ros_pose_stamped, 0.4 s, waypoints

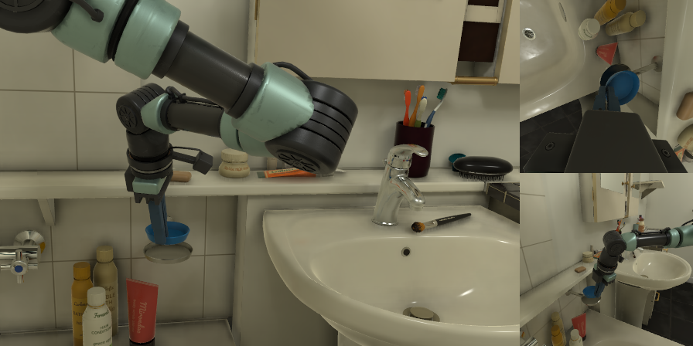R 371 -131 823, 33 -12 -94, 88 -32 35, 3. Camera -501 -88 1180, 94 -22 -27, -22 -97 5
pose: {position: {x: 0.3711, y: -0.1311, z: 0.8227}, orientation: {x: 0.806, y: 0.564, z: 0.103, w: 0.147}}
gripper: {position: 0.0034}

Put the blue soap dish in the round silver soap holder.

pose: {position: {x: 0.3766, y: -0.1312, z: 0.7980}, orientation: {x: 0.806, y: 0.564, z: 0.103, w: 0.147}}
gripper: {position: 0.0000}
